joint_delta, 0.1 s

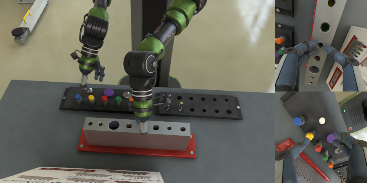R joints -4 -14 107 -21 -58 -147, 437 -232 105, 0 0 -100, -91 41 0, 55, tips 0 -36 146, 12 35 147, -12 35 147. L joints -27 30 58 -24 -59 -138, 639 -23 140, -6 1 -100, 99 14 -6, 18, tips 0 18 145, 12 -17 146, -12 -17 146. Torso joints 762. Base. Camera 1093 -9 861, -64 -4 -77, -7 100 0

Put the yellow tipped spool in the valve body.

R500500500500500500501t500500500i500500500m500500500 L501495514503493494502t500500501i500499500m500499500 B500500500
